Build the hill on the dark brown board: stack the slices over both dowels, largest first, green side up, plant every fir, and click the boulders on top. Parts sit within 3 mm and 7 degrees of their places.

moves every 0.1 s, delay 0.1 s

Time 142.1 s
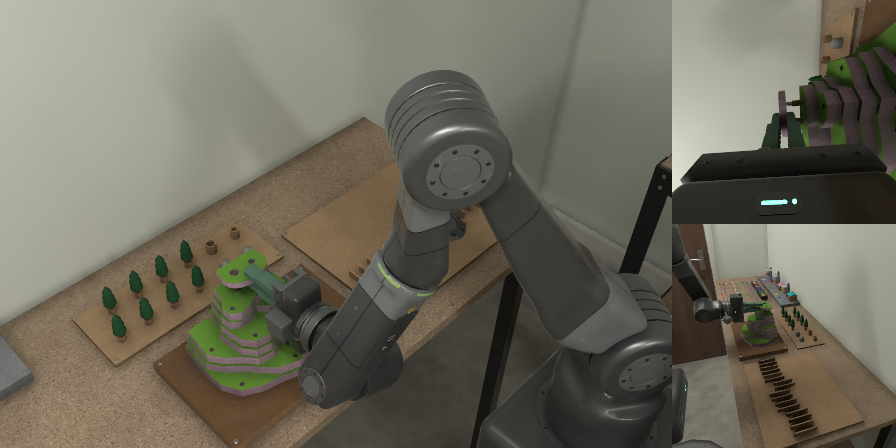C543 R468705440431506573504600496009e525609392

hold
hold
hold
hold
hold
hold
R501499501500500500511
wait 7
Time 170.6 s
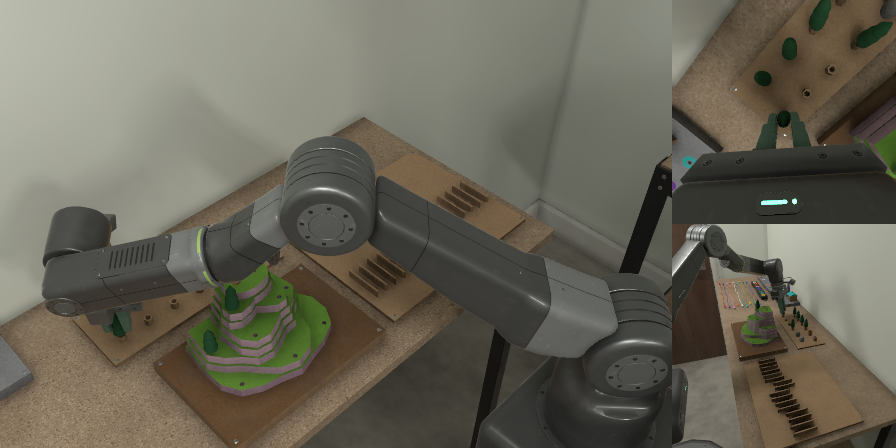C543 R415734440499598520600500505019e498639408

hold
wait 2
R502484499
R504470498
R515463493
R526465488
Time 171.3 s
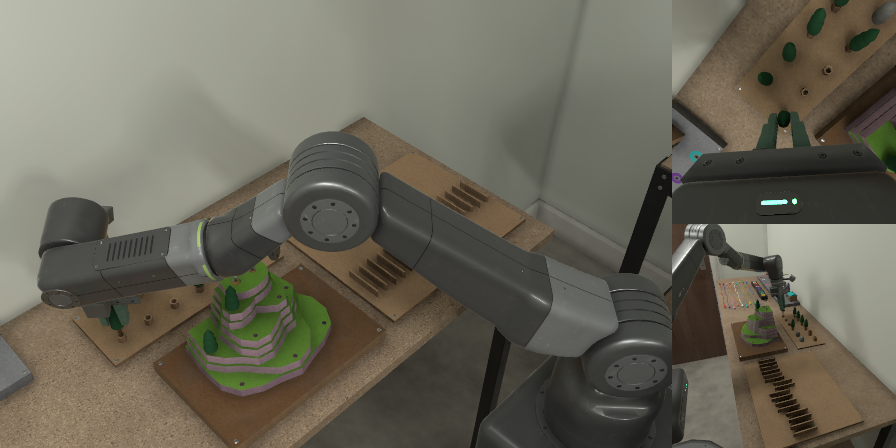C543 R416728440499598520600500505018e500636407

R534467483
R538471481
R540473479
R541474480
R541476480
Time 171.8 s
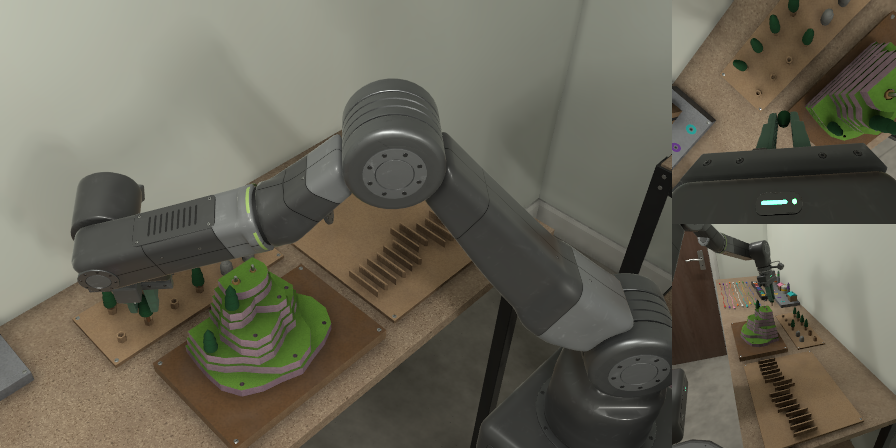C543 R433711431499598520600500505018e516616403

R542479479
R544487478
R544498477499500500500
R539516480
R531531485
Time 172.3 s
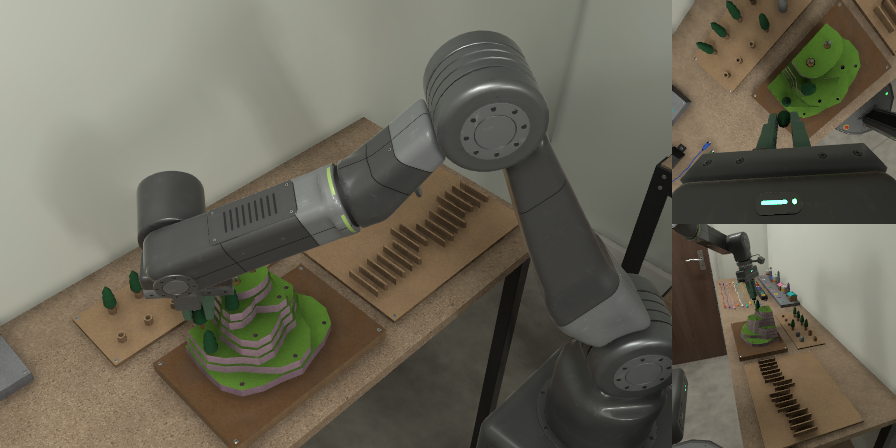C543 R455704419498598520600500505018e536601398

R521537490
R513535494
R507529497
R503521500
R501510501
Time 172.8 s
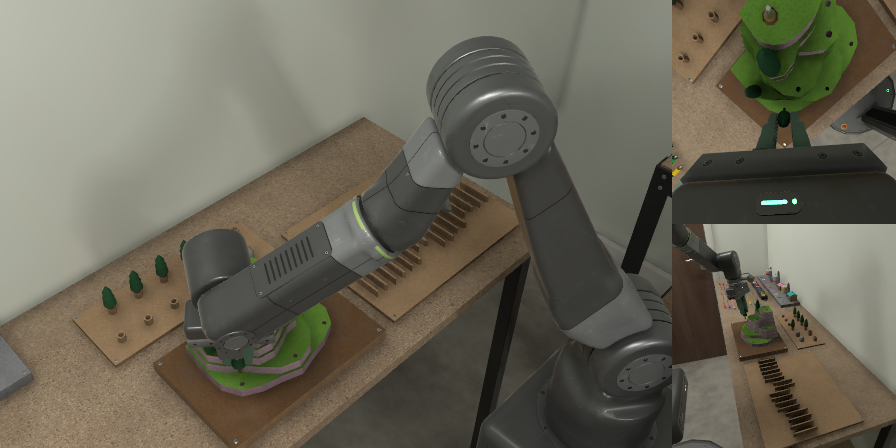C543 R465721414499598520600500505018e535602395

R501503500
R501499500
R501499500
hold
R501502500
R500505500
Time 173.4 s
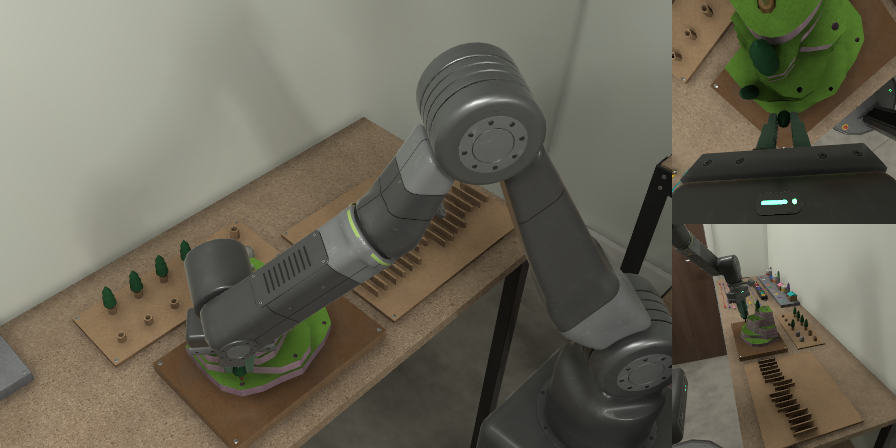C543 R465724414499598520600500505018e533604395

R500506500
R501505501
R502505501
R501505500
R501506500
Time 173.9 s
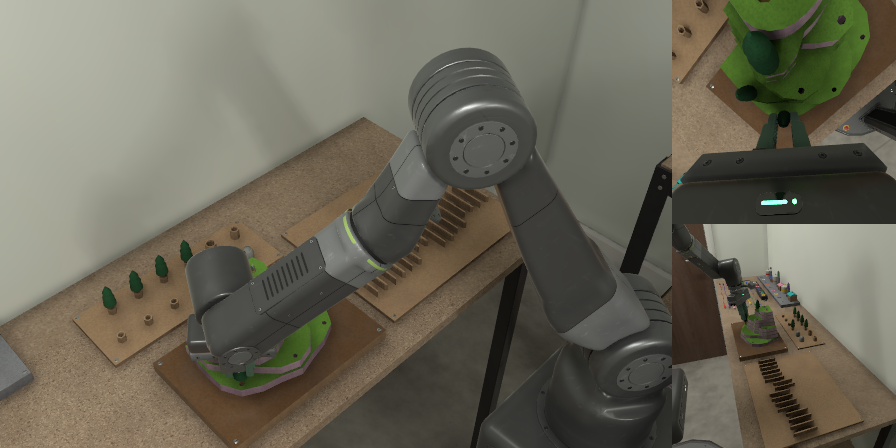C543 R465727414499598520600500505018e531605395

R501507500
R501509501
R501509501
hold
hold
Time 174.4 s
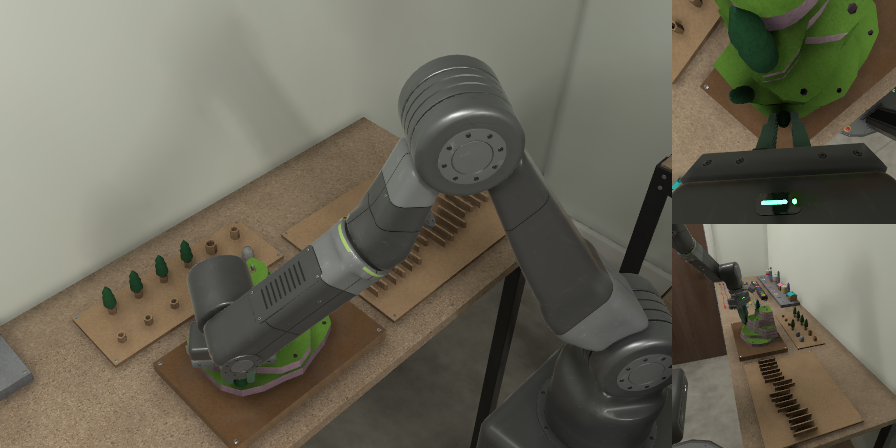C543 R465731414499598520600500505018e529606394

R501502500
R501500500
hold
hold
hold
R501500500500500500509
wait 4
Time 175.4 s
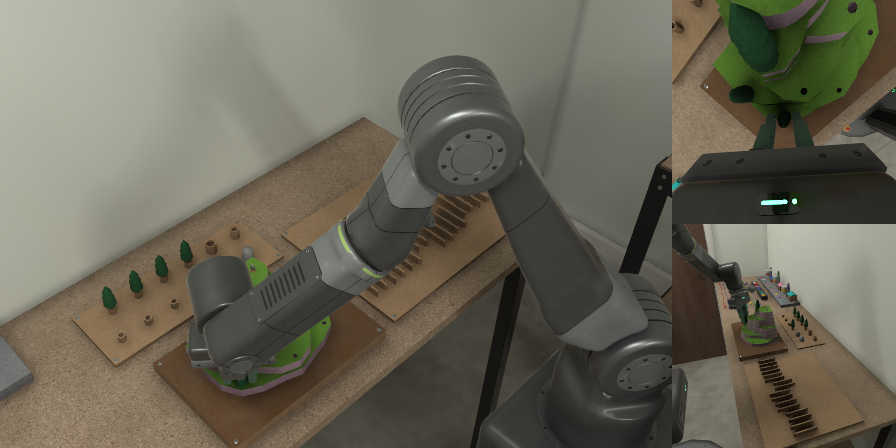C543 R465731414499598520600500505027e528607394

hold
hold
R501484500
R501468502500500500503
R499456507
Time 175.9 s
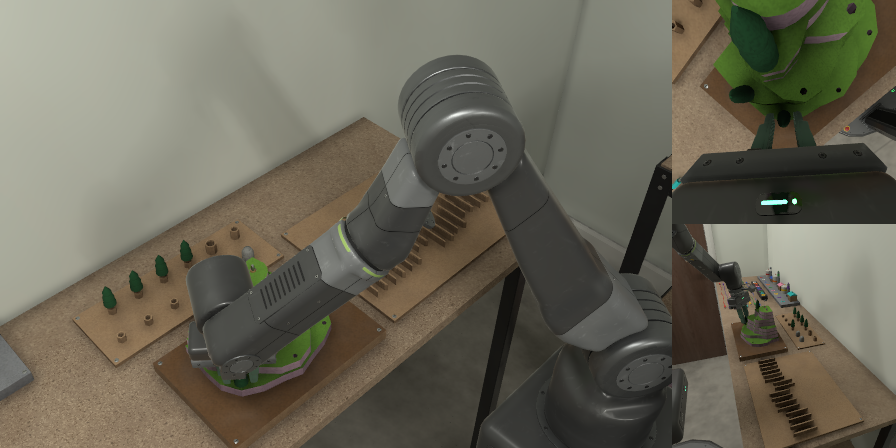C543 R465729414499598520600500505027e530606394

R496453512500499500500
R493451517
R491453522500499500500
R489462528500498500500
R486473534500498500500
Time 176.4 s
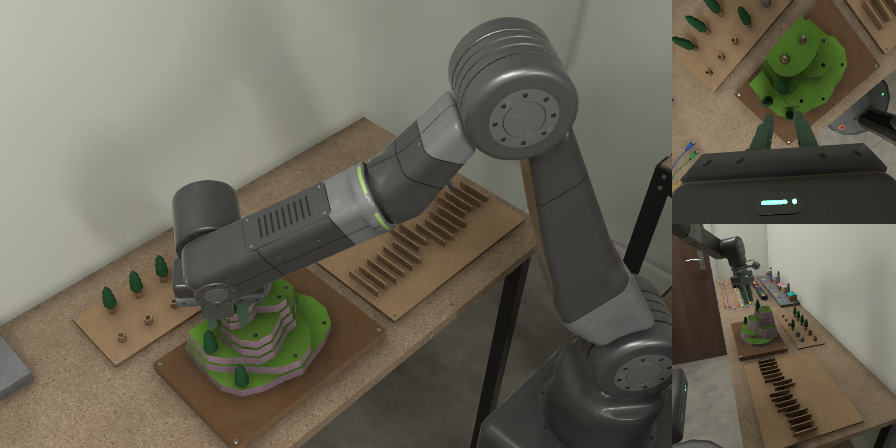C543 R462704421498598520600500507030e541599399

R483489541500498500500
R481504546501498500500
R481515547501497500500
R481520545500497500500
R483526542500498500500
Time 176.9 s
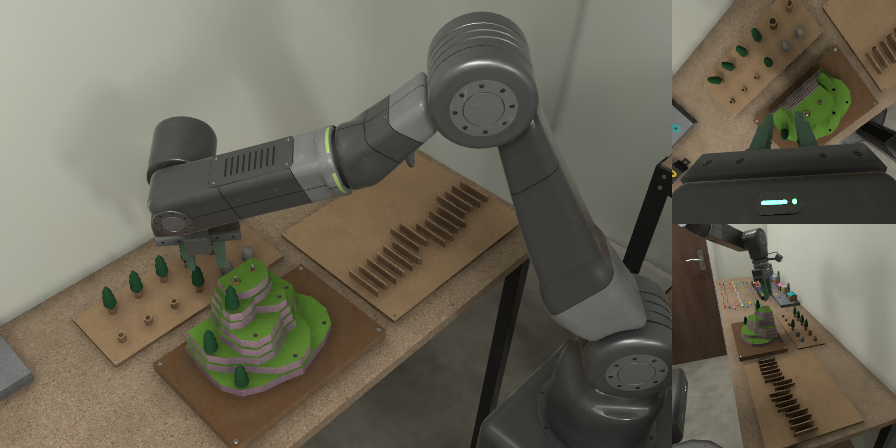C543 R452701443498598520599500511030e533603408

R484530539501498501500
R486531534501498501500
R489529529
R493526519500499500500
R497521511
